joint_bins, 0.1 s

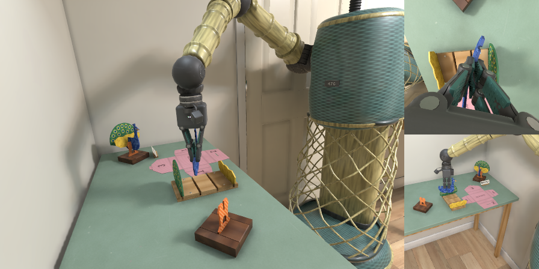R joints 120 4 26 72 -30 -55 -20, 906 -58 138, 0 -1 -100, 75 -66 1, 3. Torso joints 641. Camera 1228 439 373, -55 -78 -29, -80 59 -8

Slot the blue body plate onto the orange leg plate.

128 122 124 123 136 126 149 0 128
